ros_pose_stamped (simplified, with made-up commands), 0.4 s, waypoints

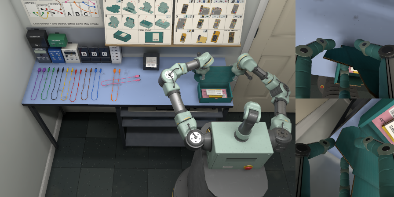R 612 -124 955, 37 -2 -93, -19 98 -10, 40, tips 0 -28 147, 24 14 146, -24 14 146. L 621 109 954, 37 -1 -93, 63 -73 26, 40, tips 0 28 147, 24 -14 147, -24 -14 147. Base. Camera -610 436 2421, 57 1 -82, 0 -100 -1
right_pose: {position: {x: 0.6117, y: -0.1244, z: 0.9547}, orientation: {x: -0.105, y: 0.976, z: -0.030, w: 0.188}}
right_gripper: {position: 0.0400}
right_thumb: {thumb_x: 0.0000, thumb_y: -0.0281, thumb_z: 0.1465}
right_index: {index_x: 0.0244, index_y: 0.0138, index_z: 0.1462}
right_middle: {middle_x: -0.0241, middle_y: 0.0138, middle_z: 0.1464}
left_pose: {position: {x: 0.6206, y: 0.1094, z: 0.9543}, orientation: {x: 0.913, y: 0.361, z: 0.173, w: 0.075}}
left_gripper: {position: 0.0403}
left_thumb: {thumb_x: 0.0000, thumb_y: 0.0283, thumb_z: 0.1470}
left_index: {index_x: 0.0242, index_y: -0.0141, index_z: 0.1468}
left_middle: {middle_x: -0.0243, middle_y: -0.0143, middle_z: 0.1470}
base: {forward: 0.0000, left: 0.0000, turn_left: 0.000}

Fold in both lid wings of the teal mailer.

right_pose: {position: {x: 0.6061, y: -0.1107, z: 0.9599}, orientation: {x: 0.149, y: 0.970, z: 0.023, w: 0.190}}
right_thumb: {thumb_x: 0.0000, thumb_y: -0.0284, thumb_z: 0.1465}
right_index: {index_x: 0.0246, index_y: 0.0138, index_z: 0.1461}
right_middle: {middle_x: -0.0238, middle_y: 0.0138, middle_z: 0.1463}
left_pose: {position: {x: 0.6142, y: 0.0966, z: 0.9595}, orientation: {x: 0.787, y: 0.586, z: 0.149, w: 0.119}}
left_gripper: {position: 0.0404}
left_index: {index_x: 0.0244, index_y: -0.0141, index_z: 0.1467}
left_middle: {middle_x: -0.0244, middle_y: -0.0145, middle_z: 0.1469}
base: {forward: -0.0001, left: -0.0002, turn_left: 0.000}
